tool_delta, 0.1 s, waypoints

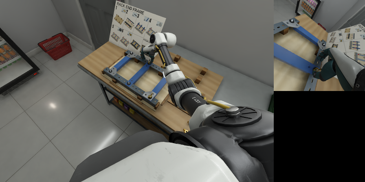R 71 608 635, 0 100 0, -76 0 65, 45, tips 18 18 125, 23 78 125, 7 77 125, -10 40 66, -22 39 59. Base. Head -26 57. Camera 709, 0 84 54, 100 0 0

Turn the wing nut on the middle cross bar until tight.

R500500500500500500497t498501499i500495500m500495500r500500499l501500499 B500500500 E500499
